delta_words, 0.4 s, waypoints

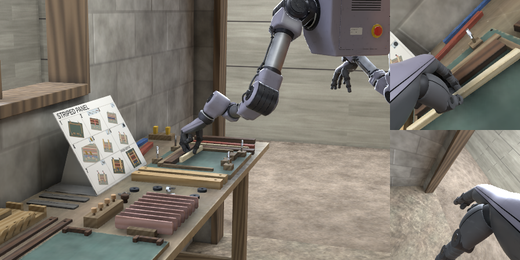R 682 360 2735, 0 100 0, -39 0 92, 96, tips 15 -12 123, 26 105 124, 5 106 125, -16 106 122, -40 102 103. L -9 546 2259, -1 100 -4, 94 0 -34, 6, tips 15 -37 124, 21 -58 125, 5 -57 125, -12 -43 56, -28 -40 51. Base. Camera 597, 0 20 98, 100 -1 0

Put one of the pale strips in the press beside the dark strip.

R right 0t500500500i500500500r500500500 L right 1 down 9 away 3 tipaway 2 close 6t505465482i498519492m500517490r500500500l500500500 B500500500
